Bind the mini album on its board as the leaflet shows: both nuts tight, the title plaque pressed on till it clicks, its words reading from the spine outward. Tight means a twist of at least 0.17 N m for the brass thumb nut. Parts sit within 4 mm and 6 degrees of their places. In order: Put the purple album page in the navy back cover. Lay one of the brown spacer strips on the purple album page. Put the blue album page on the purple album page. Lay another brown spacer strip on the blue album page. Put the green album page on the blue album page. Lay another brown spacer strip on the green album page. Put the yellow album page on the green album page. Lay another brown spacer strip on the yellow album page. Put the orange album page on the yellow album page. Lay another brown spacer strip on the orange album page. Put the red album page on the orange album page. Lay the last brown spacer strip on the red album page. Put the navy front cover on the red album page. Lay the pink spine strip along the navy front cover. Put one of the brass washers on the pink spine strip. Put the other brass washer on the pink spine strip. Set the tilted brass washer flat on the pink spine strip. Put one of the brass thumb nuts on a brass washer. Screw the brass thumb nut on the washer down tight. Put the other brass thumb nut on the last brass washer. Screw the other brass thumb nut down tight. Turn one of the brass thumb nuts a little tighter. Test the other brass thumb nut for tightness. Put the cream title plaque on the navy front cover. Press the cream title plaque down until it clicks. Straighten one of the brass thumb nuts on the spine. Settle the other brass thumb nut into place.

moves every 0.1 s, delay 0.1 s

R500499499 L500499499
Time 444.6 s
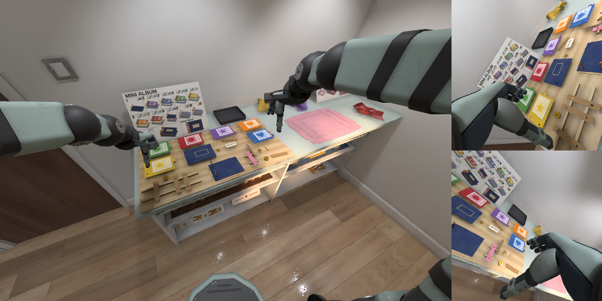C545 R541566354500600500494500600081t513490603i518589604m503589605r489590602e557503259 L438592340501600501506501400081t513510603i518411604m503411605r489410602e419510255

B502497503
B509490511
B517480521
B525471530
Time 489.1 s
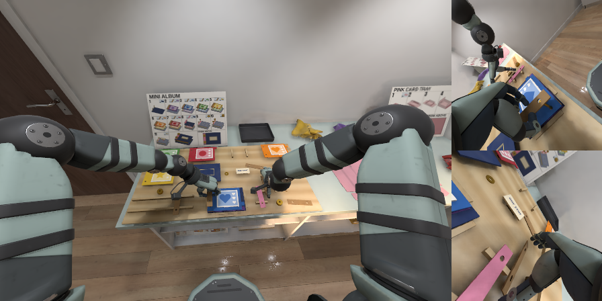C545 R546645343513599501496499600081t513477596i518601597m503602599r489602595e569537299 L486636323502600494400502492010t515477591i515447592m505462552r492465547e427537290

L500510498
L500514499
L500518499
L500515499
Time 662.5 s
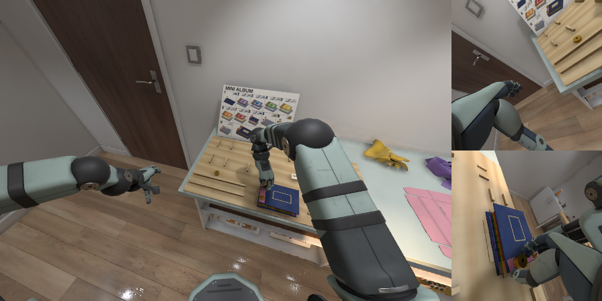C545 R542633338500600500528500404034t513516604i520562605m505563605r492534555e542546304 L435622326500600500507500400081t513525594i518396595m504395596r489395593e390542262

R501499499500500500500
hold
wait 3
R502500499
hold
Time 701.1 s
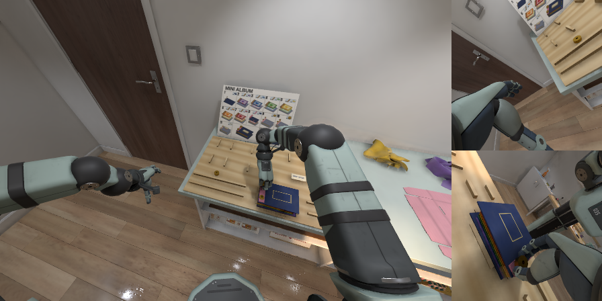C545 R542635338500600500492500400017t512522604i520550605m505554605r492534555e551552307 L435622326500600500507500400081t513525594i518396595m504395596r489395593e390542262

R500499498500551501500
R500499498500551501500t505523492i498489496m499488495r500500498
R500499498500552500500t504524491i498488495m500487494r500500498
R500499499500551500500r500500498
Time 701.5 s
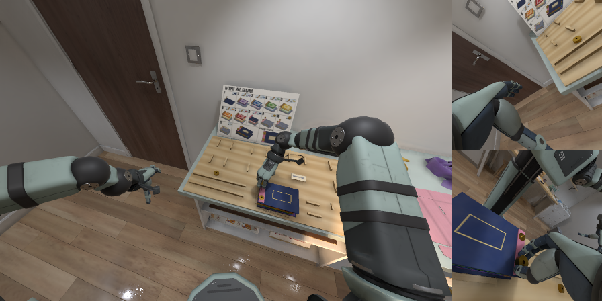C545 R542635337500600500424500436016t512524604i520550605m505554605r492534552e566545304 L435622326500600500507500400081t513525594i518396595m504395596r489395593e389542262

R500499499500551500500r500500498
R500499499500551500500t505524491r500500498
R500499499500548500500
R501499499501529500500
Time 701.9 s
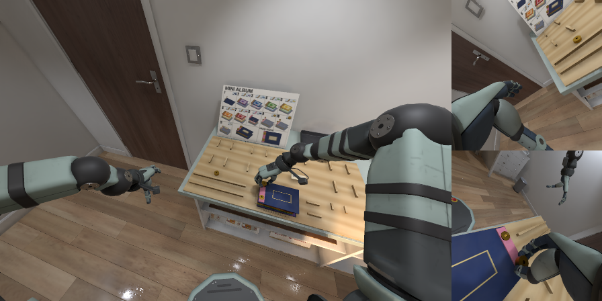C545 R542635337500600499400500508015t511524604i520549605m506554605r492534549e575535297 L434622326500600500507500400081t513525594i518396595m504395596r489395593e389542262

Rr500501499
R501499500500501500500
hold
hold
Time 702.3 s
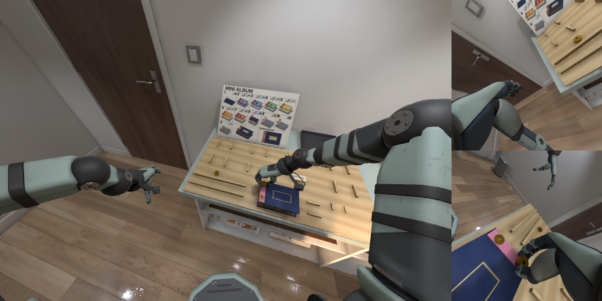C545 R542635337499600500403500525015t511524604i520549605m506554605r492535548e576531294 L435622326500600500507500400081t513525594i518396595m504395596r489395593e390542262

R501499499501507499500t506524491r500501499
R501499499500516499500
R501499499500526500500
R501499500500533500500
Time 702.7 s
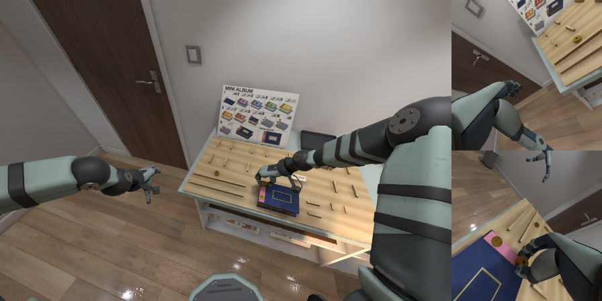C545 R542635337500600500409500541015t512524604i520550605m506554605r492536547e576530293 L435622326500600500507500400081t513525594i518396595m504395596r489395593e390542262

R501499500500536500500
R501499499500534500500
R502499499501521500500
hold
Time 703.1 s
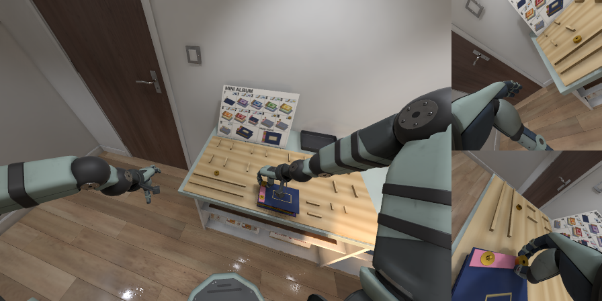C545 R542635338499600500439500579015t512524604i520550605m506554605r492536547e574525290 L435622326500600500507500400081t513525594i518396595m504395596r489395593e390542262

R502500499500501499500
hold
hold
R502499500500508500500
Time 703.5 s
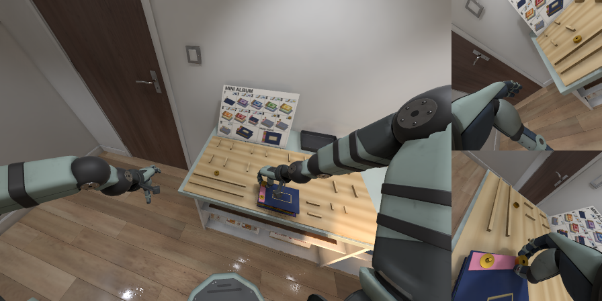C545 R542635338500600500441500581015t513524604i520550605m506554605r492536547e573525290 L435622326500600500507500400081t513525594i518396595m504395596r489395593e390542262

R502500500500517500500t506523491m499486494
R501500500500526500500
R502500500499533499500
R502500499499536499500
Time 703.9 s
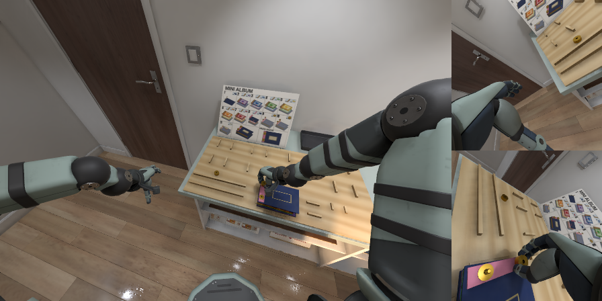C545 R542635338499600500462500593015t514524604i521550605m506554605r492536547e567523290 L435622326500600500507500400081t513525594i518396595m504395596r489395593e389542262

R502499499500535499500
R502499499501522500500e474501501
hold
R503500499
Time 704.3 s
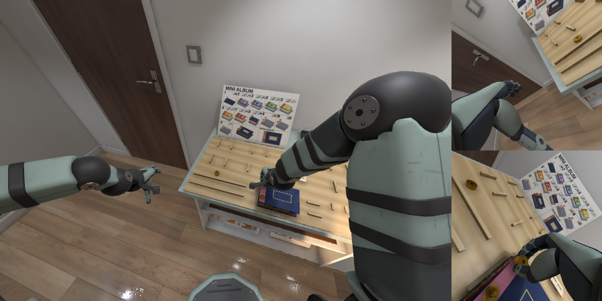C545 R542634338500600500507500600015t514524604i521550605m506554605r492536547e552521290 L435622326500600500507500400081t513525594i518396595m504395596r489395593e390542262

hold
R502499499500501499500
R502500499500508499500
R502500499499516500500
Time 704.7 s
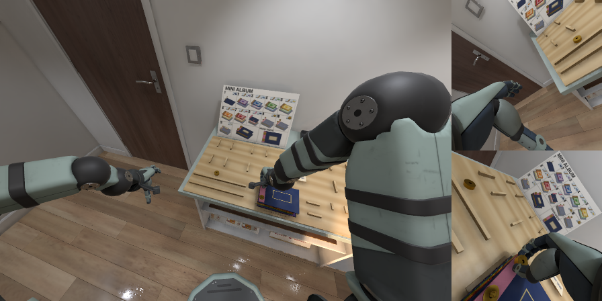C545 R542635339500600501510499600015t515524604i521550605m506554605r492536547e551522290 L435622326500600500507500400081t513525594i518396595m504395596r489395593e390542262

R503500499499524500500
R503500499500527500500
R503500498500519499500
hold
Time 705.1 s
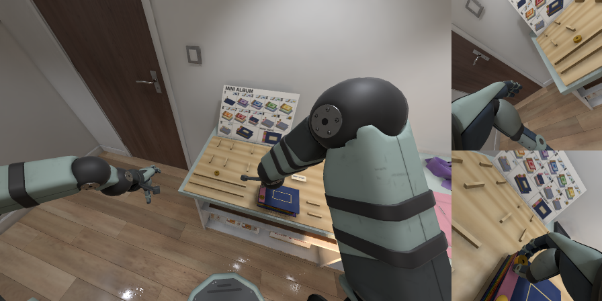C545 R542635339500600500538500592015t514524604i521550605m506554605r492536547e541523289 L435622326500600500507500400081t513525594i518396595m504395596r489395593e390542262

hold
hold
R503500498500508500500t503524491
R503500498500517500500
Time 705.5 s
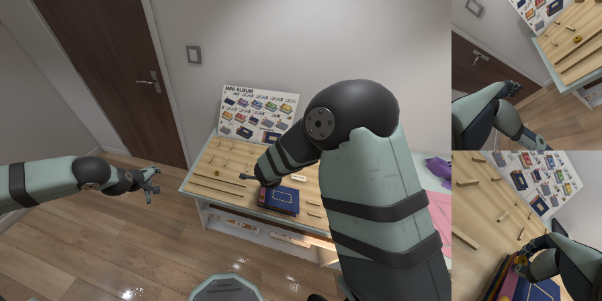C545 R542635339500600500544499590015t515524604i521550605m506554605r492536547e539523289 L435622326500600500507500400081t513525594i518396595m504395596r489395593e390542262

R503500498499528500500e493510506
R503500498499535500500e496513510
R504500498499524500500
hold
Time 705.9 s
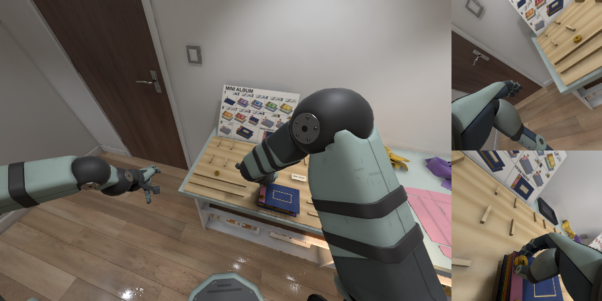C545 R543634339500600500577500564015t512524604i521550605m506554605r492536547e536527291 L435622326500600500507500400081t513525594i518396595m504395596r489395593e390542262

R503500497500502499500
hold
hold
R503500498499508500500
